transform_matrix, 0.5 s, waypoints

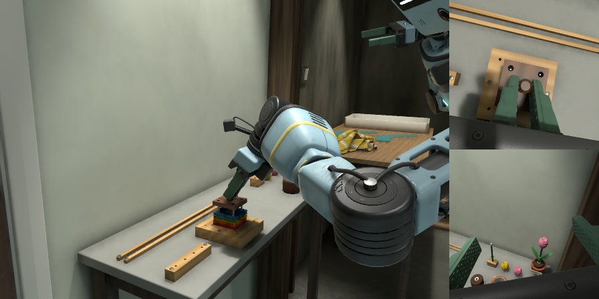R 387 -320 480, 94 29 -17, 33 -90 30, 110. L 577 270 101, 53 -2 -85, -5 -100 -1, 14. Camera 234 955 362, 46 -86 -21, -88 -47 1
right matrix: 0.069 0.329 0.942 0.387 0.341 -0.895 0.287 -0.320 0.937 0.301 -0.174 0.480; gripper: 0.110
left matrix: 0.847 -0.046 0.529 0.577 -0.043 -0.999 -0.018 0.270 0.529 -0.008 -0.848 0.101; gripper: 0.014

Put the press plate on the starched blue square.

left matrix: 0.845 -0.046 0.533 0.575 -0.039 -0.999 -0.024 0.271 0.534 0.000 -0.846 0.085; gripper: 0.000
